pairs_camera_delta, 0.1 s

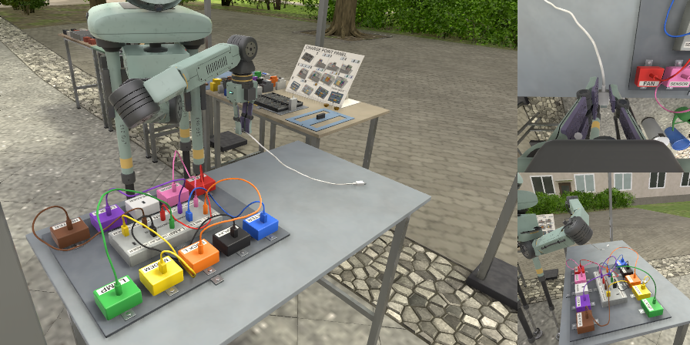R -53 -144 1213, -2 89 46, -74 29 -61, 17. Base. Camera 628, 3 -89 -46

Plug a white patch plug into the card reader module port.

position x=-39 y=+21 z=-43 rotation rx=-0.9 ry=+0.2 rz=-0.5 grip=-4 | base forward=+0 left=+0 turn_left=+0.0
